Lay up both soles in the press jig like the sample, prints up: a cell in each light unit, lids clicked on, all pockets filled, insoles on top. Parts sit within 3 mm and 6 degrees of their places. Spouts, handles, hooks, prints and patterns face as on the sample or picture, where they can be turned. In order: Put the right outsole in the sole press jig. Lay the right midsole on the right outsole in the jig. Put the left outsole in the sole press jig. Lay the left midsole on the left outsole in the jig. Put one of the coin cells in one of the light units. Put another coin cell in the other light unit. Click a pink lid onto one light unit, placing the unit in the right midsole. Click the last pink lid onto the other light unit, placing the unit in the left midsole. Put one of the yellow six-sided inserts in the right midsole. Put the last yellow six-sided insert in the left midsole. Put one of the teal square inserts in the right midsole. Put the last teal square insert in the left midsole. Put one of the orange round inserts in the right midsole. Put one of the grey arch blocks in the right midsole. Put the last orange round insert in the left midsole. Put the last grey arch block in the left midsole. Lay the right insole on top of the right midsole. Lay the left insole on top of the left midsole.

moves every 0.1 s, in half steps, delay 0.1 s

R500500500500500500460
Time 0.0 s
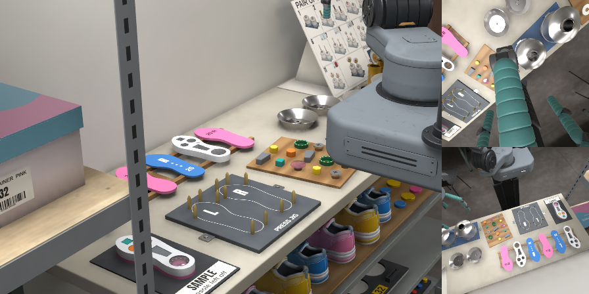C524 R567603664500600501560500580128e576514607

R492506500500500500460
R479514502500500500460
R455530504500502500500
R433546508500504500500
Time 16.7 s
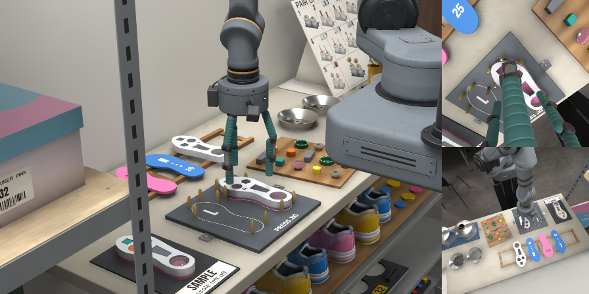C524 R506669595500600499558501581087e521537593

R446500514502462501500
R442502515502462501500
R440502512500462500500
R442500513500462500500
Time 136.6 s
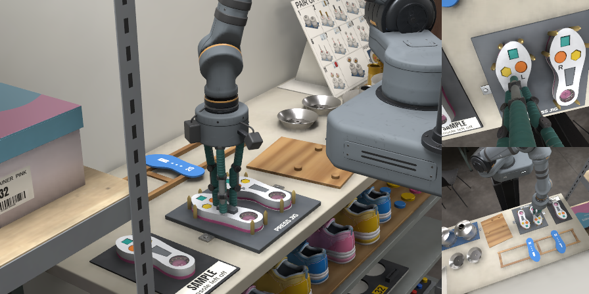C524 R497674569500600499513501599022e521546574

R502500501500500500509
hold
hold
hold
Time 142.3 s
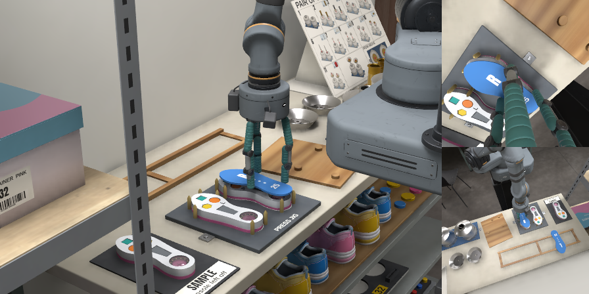C524 R518672592500600500569500572069e536541591

R498514501500498500510
hold
R500502500
hold
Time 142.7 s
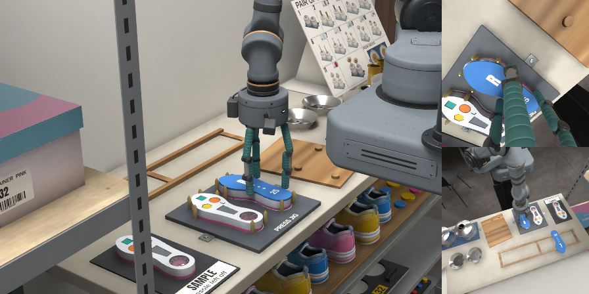C524 R518675593500600500568500573077e534544591

hold
hold
R498484499
R488470499500500500508
R459470497500492500500
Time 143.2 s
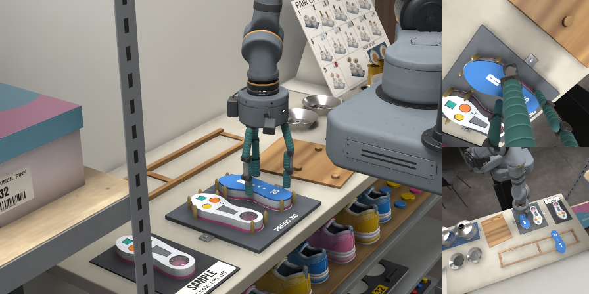C524 R518674593500600500568500573079e534543591

R433482495500484500500
R420492496500474500500
R424498497500466500500
R428500496500462500500
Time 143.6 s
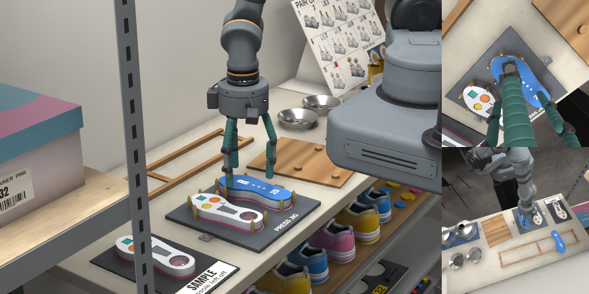C524 R506669592500600499560500580087e530541590

R430500497499462502500
R428500496499462502500
R428500496502464501500
R429500494502464501500
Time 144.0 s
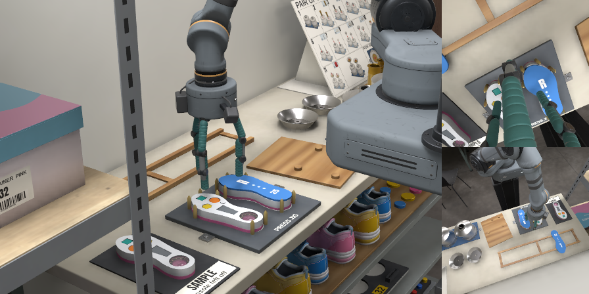C524 R490669591500600499534501594087e521545590

R429500494499462502500
R430500497499462502500
R428500498499462502500
R428500496500462500500
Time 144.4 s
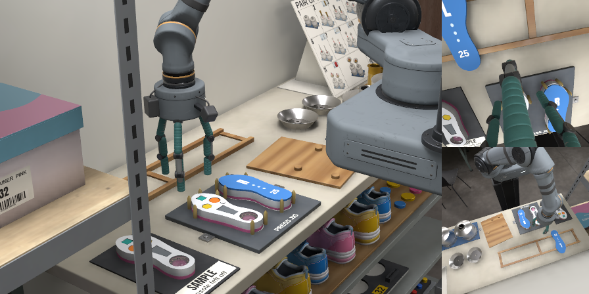C524 R475669590501600499507501600087e512549588

R429500494502462501500
R429500494501462502500
R431500495499464502500
R430500497499464502500
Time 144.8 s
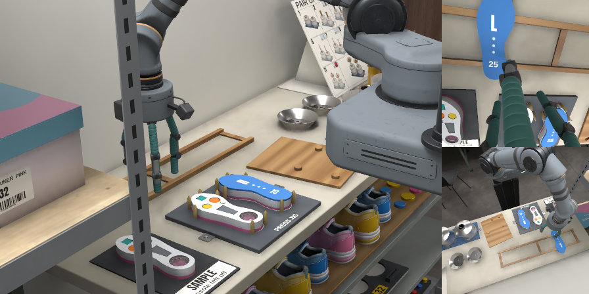C524 R460669589501600500478500598087e502554587

R428502498499464502500
R428510496502472501500
R433518495502484501500
R455524496501492502500
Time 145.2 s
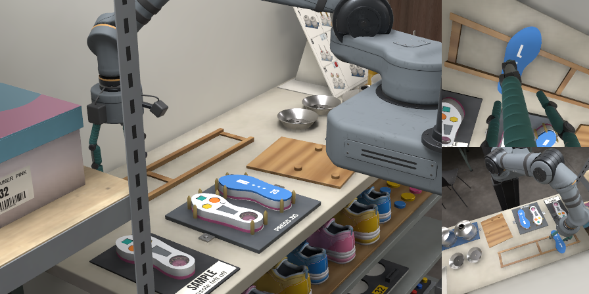C524 R445670588501600500455501589087e492562584

R484524499
R499514502
hold
hold
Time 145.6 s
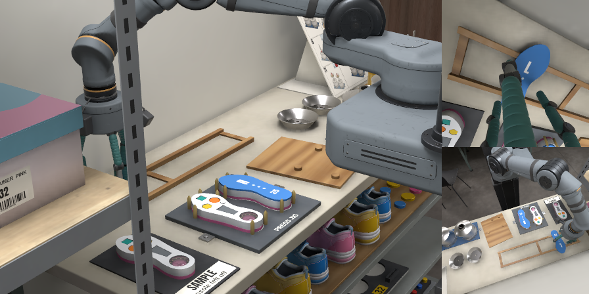C524 R439674587501600500452500587087e488568583

hold
hold
R499506496
R500514494500502500500
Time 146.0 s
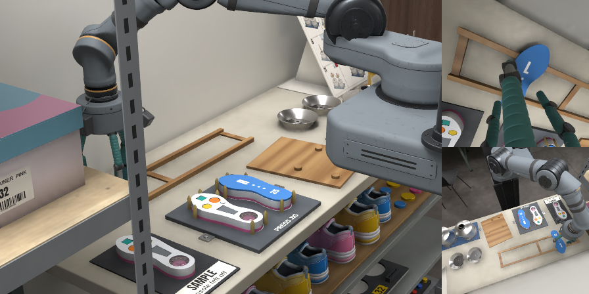C524 R439674587500600500452500588087e489568583

R498522493
R499524496
R501518498
R499508502500500500477
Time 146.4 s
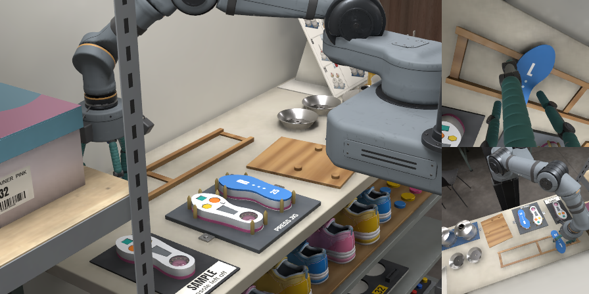C524 R439678586500600500452500588087e487571582

R499504502e503512503
hold
hold
R500500500
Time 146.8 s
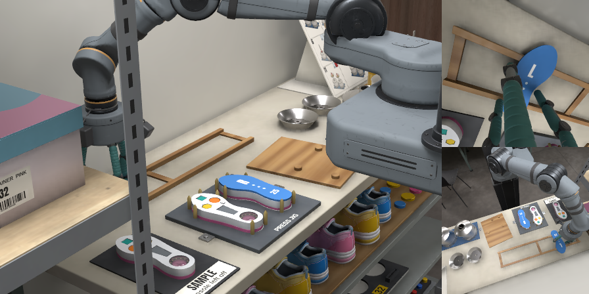C524 R439680586501600500452500588072e488573583

hold
hold
R500484500500500500495
R504466499
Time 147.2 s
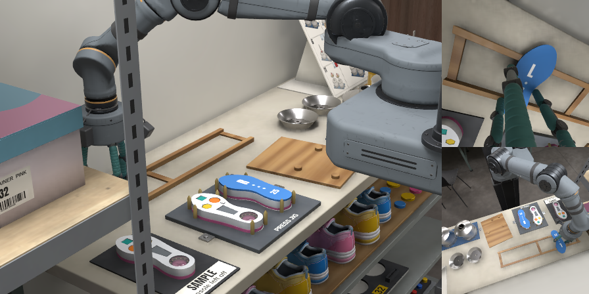C524 R439680586500600500452500588069e488573583

R523446492
R549438483
R576454474
R597478467
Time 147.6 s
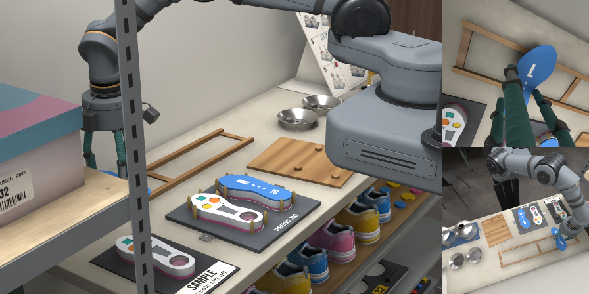C524 R444669584499600501452499588069e493562582

R604494463
R605500461499498498500
R605502461
R604500463
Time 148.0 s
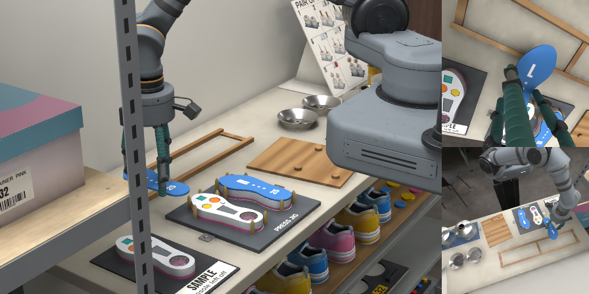C524 R465667577499600501452499588069e507550579

R606500464
R604502465
R590506468e548484478
R574510473
